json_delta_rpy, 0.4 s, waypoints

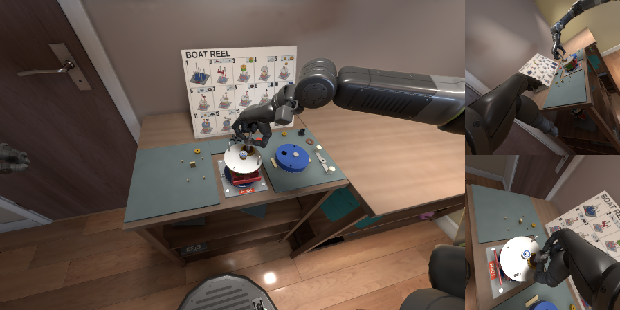R 477 -153 122, -4 4 -100, 71 70 0, 15, tips 17 25 107, 17 66 108, 6 45 63, -10 42 56, -22 42 51. L 388 345 186, 21 -45 -87, -37 78 -50, 96, tips 15 12 123, 21 -106 124, 4 -106 125, -13 -107 122, -28 -104 102. Base. Head -13 40. Camera 155 -18 461, 63 -17 -76, -22 -97 4

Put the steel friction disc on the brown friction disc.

{"right": {"position": {"x": -0.1, "y": -0.4, "z": -27.9}, "grip": 0.00, "thumb": {"thumb_x": -0.1, "thumb_y": 5.2, "thumb_z": -2.4}, "index": {"index_x": 1.0, "index_y": -7.2, "index_z": -3.0}, "ring": {"ring_x": -0.1, "ring_y": -0.7, "ring_z": 0.2}, "little": {"little_x": 0.6, "little_y": -0.8, "little_z": 0.8}}, "left": {"position": {"x": 0.3, "y": -0.1, "z": -0.1}}, "head": {"pan": -0.2, "tilt": 0.0}}
